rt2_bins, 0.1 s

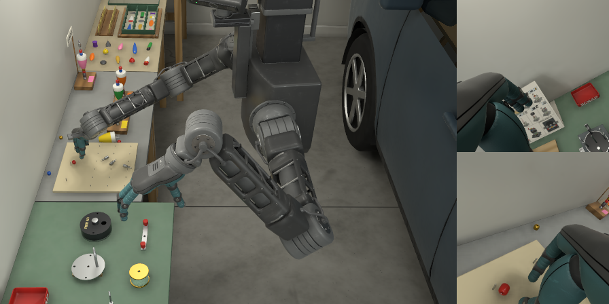R 641 -254 52, 12 5 -99, 37 -93 0, 12, tips 15 28 124, 15 66 126, 6 44 74, -10 40 66. L 382 529 551, 0 0 -100, -100 0 0, 96, tips 15 12 123, 21 -106 124, 4 -106 125, -13 -107 122. Base. Camera 375 1339 1389, -14 -75 -65, -99 15 4

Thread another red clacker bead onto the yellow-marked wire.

0 134 130 124 130 127 126 223 128 128 128 128 128 128 128 128 128 128 128 128 128 128 128 128 128 128 0 128 128 128 128 128 128 128 128 128 128 128 128 128 128 128
